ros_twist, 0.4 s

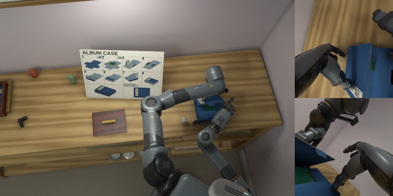R 587 91 869, 80 -17 -58, 57 -11 82, 68, tips 17 -10 122, 29 105 124, 6 43 75, -13 40 67. L 619 216 828, -48 7 -88, -87 12 48, 56, tips 17 3 124, 28 -96 125, 6 -44 75, -13 -40 67. Base. Camera -55 186 2209, 32 20 -93, 53 -85 0

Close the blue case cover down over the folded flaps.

right_twist: {linear: {x: 0.000, y: 0.000, z: 0.000}, angular: {x: 0.00, y: 0.00, z: 0.00}}
right_gripper: {position: 0.075}
right_thumb: {thumb_x: 0.000, thumb_y: 0.000, thumb_z: 0.000}
right_index: {index_x: 0.000, index_y: 0.000, index_z: 0.000}
right_middle: {middle_x: 0.000, middle_y: 0.000, middle_z: 0.000}
right_ring: {ring_x: 0.000, ring_y: 0.000, ring_z: 0.000}
left_twist: {linear: {x: -0.005, y: 0.000, z: -0.007}, angular: {x: 0.00, y: 0.08, z: -0.19}}
left_gripper: {position: 0.056}
left_thumb: {thumb_x: -0.002, thumb_y: 0.002, thumb_z: 0.000}
left_index: {index_x: 0.000, index_y: 0.000, index_z: 0.000}
left_middle: {middle_x: 0.000, middle_y: 0.000, middle_z: 0.000}
left_ring: {ring_x: 0.000, ring_y: 0.000, ring_z: 0.000}
cmd_vel: {linear: {x: 0.000, y: 0.000}, angular: {z: 0.000}}
